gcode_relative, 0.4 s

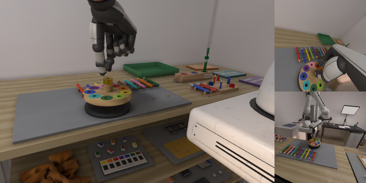R 472 248 142, 8 2 -100, 66 -75 4, 8, tips 21 45 176, 22 87 178, 9 62 105, -14 57 94, -30 55 84. Base. Camera -51 464 273, 79 -50 -35, -52 -85 4

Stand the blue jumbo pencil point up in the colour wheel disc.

G91 G1 X36.4 Y1.9 Z-1.1 A2.6 B-6.2 C24.2 S2.8
M100 (thumb) 0.1 1.5 0.8
M100 (index) 0.2 -3.3 -0.1
M100 (middle) 0.0 0.1 1.1
M100 (ring) -0.9 -0.1 0.3
